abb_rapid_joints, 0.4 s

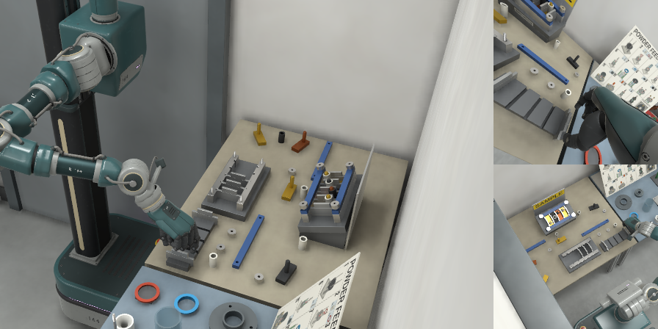R joints 104 96 -119 117 61 -44 33, 448 -393 69, 1 -1 -100, 100 0 1, 36, tips 15 12 124, 15 82 126, 6 43 74, -10 40 66, -21 39 59. Torso joints 632. Base. Camera 909 -1338 1170, -24 74 -63, 94 34 5
MoveAbsJ [103.9,95.6,-119.2,117.2,60.7,-43.9,33.2], vmax, fine, tool0;
g_MoveTo 35.9;
Set_thumb [14.8,11.6,124.3];
Set_index [15.2,81.7,125.6];
Set_middle [6.4,43.4,73.8];
Set_ring [-9.8,40.3,66.3];
Set_little [-21.3,39.3,59.3];
Set_torso [632.5];
Set_base [0.0,0.0,0.0];

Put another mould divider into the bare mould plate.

MoveAbsJ [101.7,94.5,-121.1,116.5,57.8,-40.7,37.1], vmax, fine, tool0;
g_MoveTo 36.1;
Set_thumb [14.8,11.4,124.3];
Set_index [15.3,81.1,125.7];
Set_middle [6.5,44.0,73.0];
Set_ring [-9.8,40.4,65.9];
Set_little [-21.1,39.3,58.9];
Set_base [0.0,-0.1,0.0];
